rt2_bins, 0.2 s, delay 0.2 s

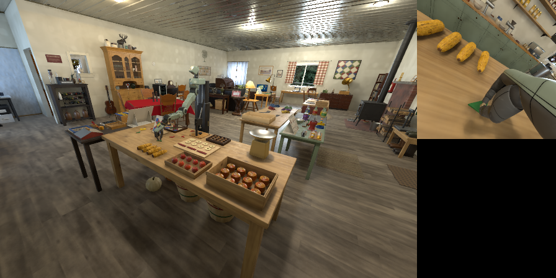R 871 137 38, 1 -1 -100, 97 -26 1, 0, tips 19 43 149, 22 70 150, 8 53 86, -13 48 76. Base. Camera 1933 1595 756, -76 -53 -38, -59 81 3

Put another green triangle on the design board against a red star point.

0 112 125 140 128 128 130 255 128 128 128 128 128 128 128 128 128 128 128 127 128 128 128
